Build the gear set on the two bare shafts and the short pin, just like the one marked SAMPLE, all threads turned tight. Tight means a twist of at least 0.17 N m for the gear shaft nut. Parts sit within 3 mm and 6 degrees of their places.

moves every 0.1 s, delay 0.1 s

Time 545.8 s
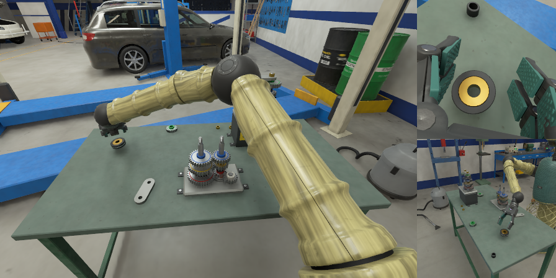C536 R392615435465566567589500546067e518534361 E489535

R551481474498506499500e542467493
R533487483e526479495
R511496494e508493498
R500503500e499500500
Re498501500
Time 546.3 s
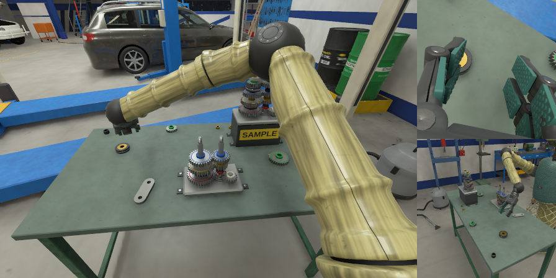C536 R411607425470566568592501539057e535520358 E489535

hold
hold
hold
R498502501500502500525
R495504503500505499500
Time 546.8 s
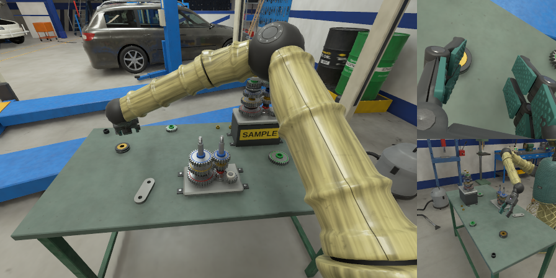C536 R412607425471567568592500539057e535520358 E489535

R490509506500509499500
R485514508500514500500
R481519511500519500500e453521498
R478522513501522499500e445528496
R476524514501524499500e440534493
